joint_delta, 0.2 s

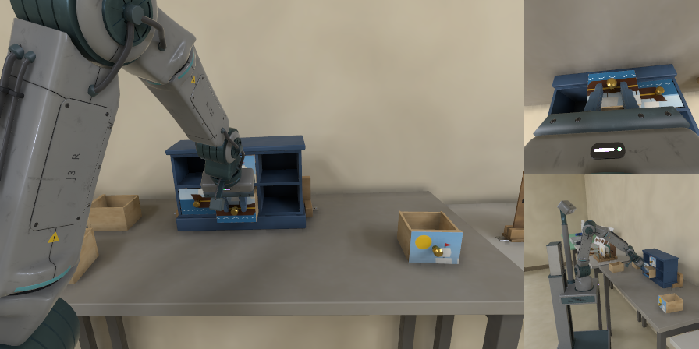R joints 60 19 59 122 -6 16 -19, 567 -28 101, 54 18 -82, -30 95 1, 32. Torso joints 430. Base. Camera -103 -377 416, 88 36 -30, 36 -93 -5

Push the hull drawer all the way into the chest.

R415515437449476521538500 B500500500
